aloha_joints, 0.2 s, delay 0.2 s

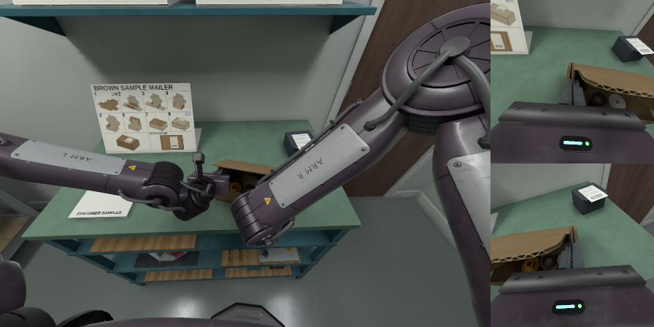R joints 122 -8 -130 121 -79 -38 53, 495 -54 124, 85 -11 -51, -14 -99 -4, 2. L joints 110 48 -131 132 -28 -61 -37, 517 134 124, 86 -9 -50, -7 -100 5, 2. Torso joints 744. Base. Head 6 46. Camera 136 10 576, 69 7 -72, 10 -100 0
[1.925, 0.843, -2.281, 2.311, -0.494, -1.067, -0.638, 0.02, 2.124, -0.137, -2.274, 2.117, -1.384, -0.655, 0.922, 0.02, 0.744, 0.000, 0.000, 0.000, 0.099, 0.801]

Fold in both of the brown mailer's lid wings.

[1.920, 0.844, -2.271, 2.311, -0.512, -1.066, -0.632, 0.38, 2.122, -0.140, -2.276, 2.118, -1.384, -0.663, 0.931, 0.30, 0.744, 0.000, 0.000, 0.000, 0.099, 0.801]
